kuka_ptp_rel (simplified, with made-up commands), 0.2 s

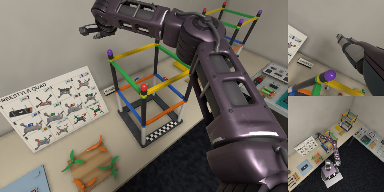R joints 103 24 -96 67 70 -68 47, 674 -106 1185, 5 -6 -100, 100 0 5, 25, tips 48 87 62, 22 120 81, 4 129 86, -15 120 83, -33 102 73. Torso joints 760. Base. Head -23 47. Camera 125 -33 1481, 63 -26 -73, -39 -92 0

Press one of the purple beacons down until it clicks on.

PTP_REL {A1 -1.15, A2 2.34, A3 -2.17, A4 5.31, A5 -7.11, A6 7.02, A7 6.87}
SET_thumb({thumb_x -1.0, thumb_y 0.7, thumb_z 0.7})
